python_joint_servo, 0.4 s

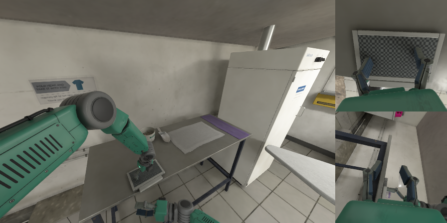R joints 33 3 109 58 -34 -42 -30, 403 185 897, -7 100 0, -1 0 100, 47. L joints 105 -4 14 80 118 31 118, 583 218 909, 18 22 -96, 82 -57 2, 98. Torso joints 484. Base. Head 8 24. Camera 134 12 1523, 91 12 -41, 13 -99 0
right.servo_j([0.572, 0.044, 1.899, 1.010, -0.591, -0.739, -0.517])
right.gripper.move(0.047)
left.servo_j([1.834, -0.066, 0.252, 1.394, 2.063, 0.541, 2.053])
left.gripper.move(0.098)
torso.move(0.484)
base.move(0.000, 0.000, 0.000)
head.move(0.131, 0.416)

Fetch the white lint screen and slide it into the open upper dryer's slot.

right.servo_j([0.575, 0.041, 1.899, 1.003, -0.590, -0.741, -0.515])
left.servo_j([1.899, -0.203, 0.107, 1.611, 1.922, 0.352, 2.287])
left.gripper.move(0.103)
